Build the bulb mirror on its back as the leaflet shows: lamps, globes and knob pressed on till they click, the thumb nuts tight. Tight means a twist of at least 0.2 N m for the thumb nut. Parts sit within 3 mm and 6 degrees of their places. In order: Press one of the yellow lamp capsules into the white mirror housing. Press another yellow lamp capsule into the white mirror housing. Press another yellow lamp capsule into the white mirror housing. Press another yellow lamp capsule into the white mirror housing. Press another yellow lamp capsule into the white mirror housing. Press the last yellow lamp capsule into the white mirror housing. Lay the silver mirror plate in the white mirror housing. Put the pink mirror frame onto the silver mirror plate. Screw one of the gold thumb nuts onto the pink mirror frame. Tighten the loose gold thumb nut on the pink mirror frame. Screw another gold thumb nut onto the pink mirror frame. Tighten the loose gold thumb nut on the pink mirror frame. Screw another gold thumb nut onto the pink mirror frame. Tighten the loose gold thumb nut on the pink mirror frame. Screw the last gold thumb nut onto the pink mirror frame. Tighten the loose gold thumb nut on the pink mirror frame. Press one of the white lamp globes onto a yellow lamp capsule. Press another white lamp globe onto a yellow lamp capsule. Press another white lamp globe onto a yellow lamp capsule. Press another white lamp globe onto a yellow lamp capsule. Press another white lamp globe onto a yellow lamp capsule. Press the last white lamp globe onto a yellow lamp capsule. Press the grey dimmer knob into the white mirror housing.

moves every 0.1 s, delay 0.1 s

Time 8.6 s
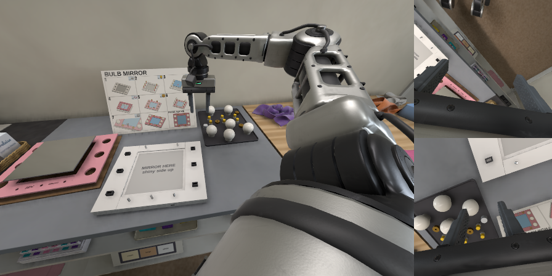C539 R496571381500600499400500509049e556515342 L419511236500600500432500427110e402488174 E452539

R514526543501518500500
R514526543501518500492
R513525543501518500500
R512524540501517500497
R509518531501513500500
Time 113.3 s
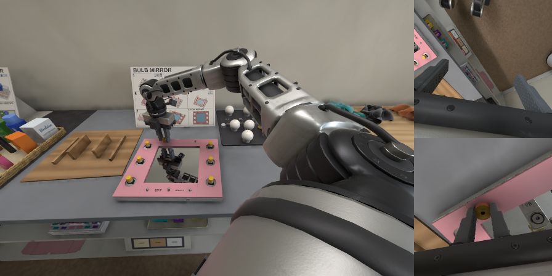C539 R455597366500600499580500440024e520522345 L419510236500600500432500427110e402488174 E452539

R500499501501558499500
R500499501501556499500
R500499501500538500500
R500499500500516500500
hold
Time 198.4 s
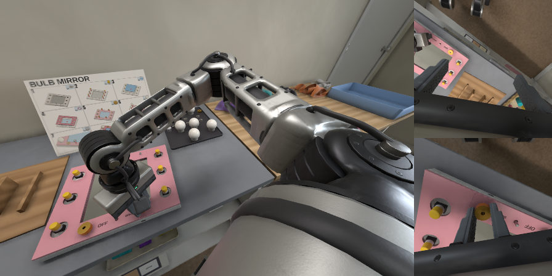C539 R455597294500600500425500434024e507524341 L419510236500600500432500427110e402488174 E452539

R500500500500557500500e500498500
R500500500500557500500
R500500499500558500500
R500500499500558500500
R500500499500557500500e501498501
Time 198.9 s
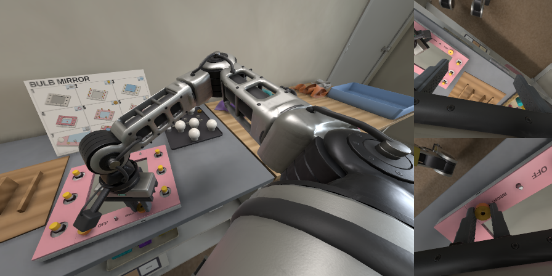C539 R455597294500600500403500523024e507524341 L419510236500600500432500427110e402487174 E452539

R500500499500557500500
R499500500500558500500
R499500500500558500500
R499500500500557500500e500498500
R499500500500557500500
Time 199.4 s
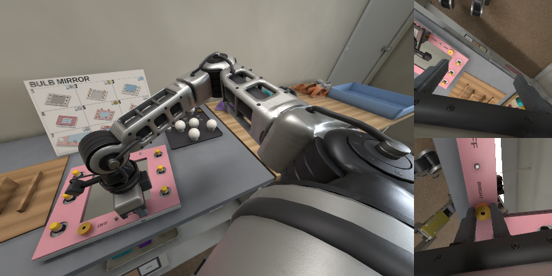C539 R456597294500600500482500598024e507524341 L419510236500600500432500427110e402487174 E452539

R499499500500558500500
R499499500500558500500
R499499500500558500500e500498500
R499499500500558500500
R499499500500557500500
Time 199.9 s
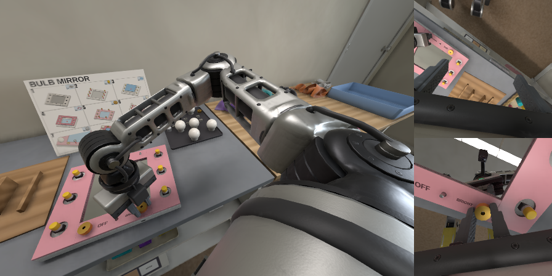C539 R456597294500600500570500572024e507524341 L419510236500600500432500427110e402487174 E452539

R499499500500557500500
R499499501500558500500e499498499
R500499501500558500500
R500499501500556500500
R500499501500538500500
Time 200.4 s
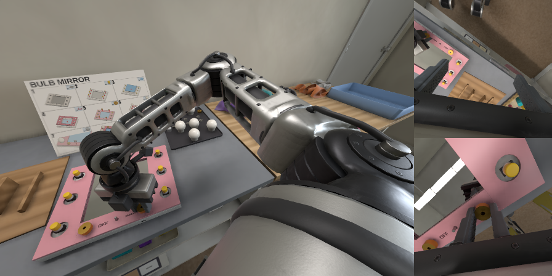C539 R455598294500600500597500475024e507524341 L419510236500600500432500427110e402488174 E452539

R500499500500516500500
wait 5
R500498500
hold
hold
R500498500500500500511
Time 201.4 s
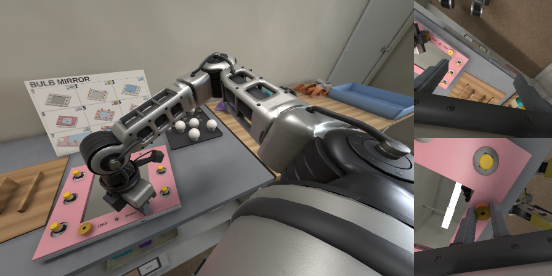C539 R455598294500600500588500453024e507524341 L419510236500600500432500427110e402488174 E452539

hold
hold
hold
R501501500500491499500
R500501500500470500500
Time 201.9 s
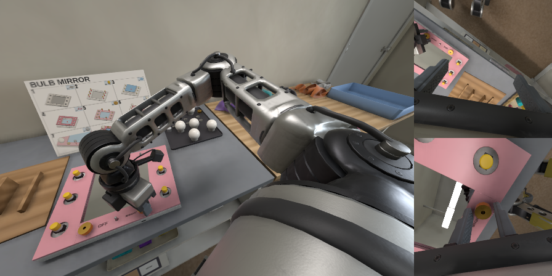C539 R455597294500600500590500457035e507524341 L419510236500600500432500427110e402488174 E452539

R500500500500451500500e499498499
R500500500500444500500
R500500500500443500500
R500500500500443500500
R500500500500442500500e500498500
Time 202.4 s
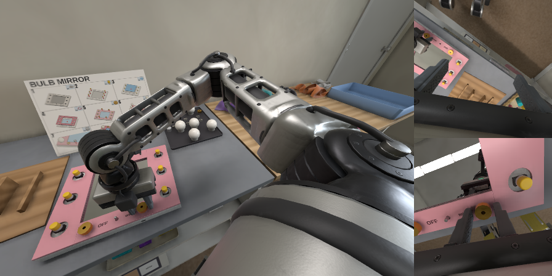C539 R455597294500600500586500551035e507524341 L419510236500600500432500427110e402488174 E452539

R500500500500442501500
R500500500500443501500
R500500500500443500500
R500500500500442500500e500499500
R500500500500442500500
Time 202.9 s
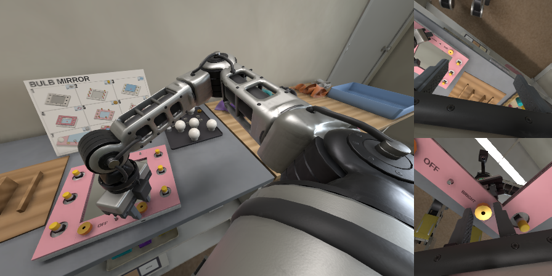C539 R455597294500600500498500600035e507524341 L419510236500600500432500427110e402487174 E452539

R500500500500443500500
R500500500500443500500
R500500500500442500500e500499500
R500500500500442500500
R500500500500443500500
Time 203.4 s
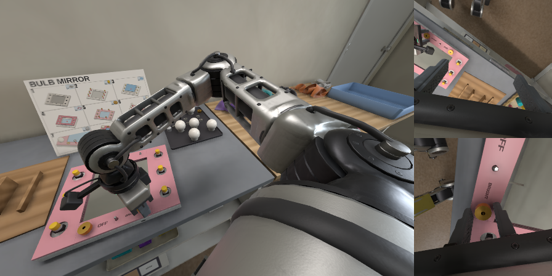C539 R455597294500600500412500547035e507524341 L419510236500600500432500427110e402487174 E452539

R500500500500443500500e500499500
R500500500500443500500
R500500500500442500500
R500501500500442500500
R500500500500443500500e500499500
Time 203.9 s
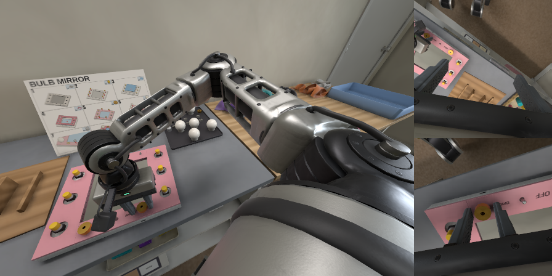C539 R455597294500600500416500446035e507524341 L419510236500600500432500427110e402487174 E452539

R500500500500443500500
R500500500500442500500
R500500500500442500500
R500500500500443500500e499497499
R500500500500452500465
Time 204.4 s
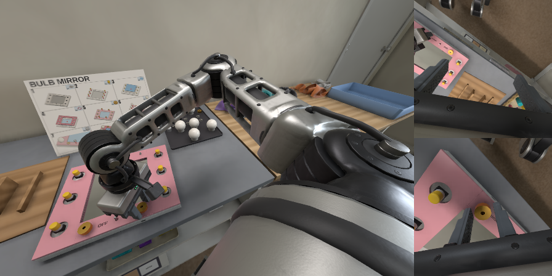C539 R455597294500600500505500400035e507524341 L419510236500600500432500427110e402487174 E452539

R500500500500473500500
hold
hold
R500500500500509500500
R500500500500530500500
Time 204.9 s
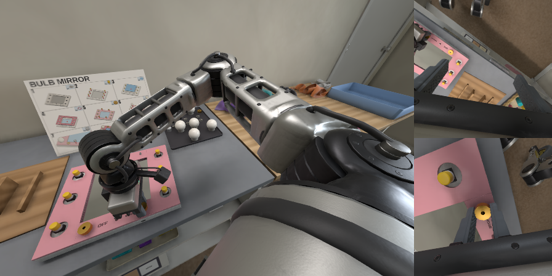C539 R455597294500600500524500403024e507524341 L419510236500600500432500427110e402488174 E452539

R500500500500549500500
R500500500500556500500
R500500500500557500500e500498500
R500500500500558500500
R500500500500558500500
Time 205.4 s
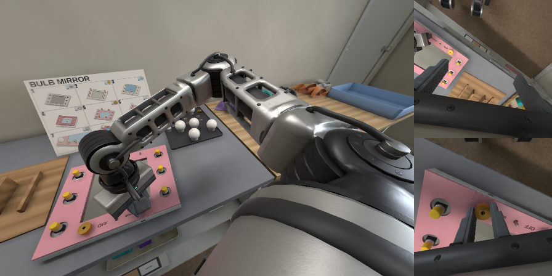C539 R455597294500600500433500426024e507524341 L419510236500600500432500427110e402488174 E452539

R500500500500558500500
R500500500500557500500e500498500
R500500499500557500500
R500500499500558500500
R500500499500558500500
